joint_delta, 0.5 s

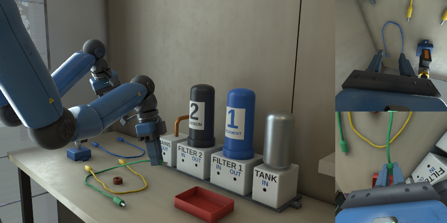R joints -25 20 87 -12 -103 74, 535 -50 88, 13 -16 -98, 79 62 0, 16. L joints -2 10 121 -15 -109 76, 525 258 214, 37 24 -90, -93 18 -33, 46. Torso joints 777. Base. Camera 83 -827 410, 52 83 -19, 85 -53 1

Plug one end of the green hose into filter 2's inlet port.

R513515485543562147484 B500500500
